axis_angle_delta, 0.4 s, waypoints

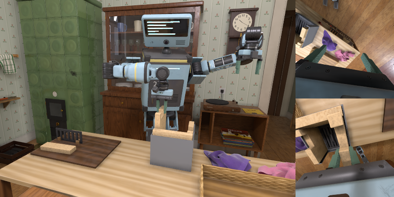R 464 -99 257, 0 0 -100, -38 -92 0, 28. L 438 397 475, 0 0 -100, 0 100 0, 110. Base. Camera 1394 -277 543, -97 10 -22, 10 99 2

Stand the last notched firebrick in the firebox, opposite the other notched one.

right position: -0.3 -0.4 -5.8; rotation: -0.95 0.30 -0.01 1.0; gripper: 0.0
left position: -0.1 0.0 0.0
base: 0.0 0.0 0.0
